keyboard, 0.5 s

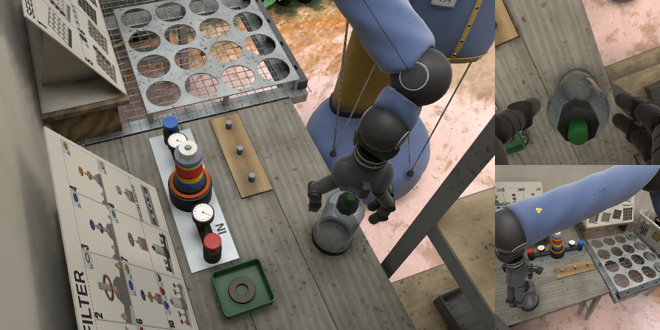R 258 843 480, 0 100 0, 100 0 -7, 100, tips 0 -62 177, 15 60 178, -15 61 178. Base. Camera 981, 6 82 56, 100 -7 0

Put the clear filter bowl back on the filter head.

> d1 f1 q1 x25 thumb 0 14 0 index 0 -12 0 middle 0 -12 -1
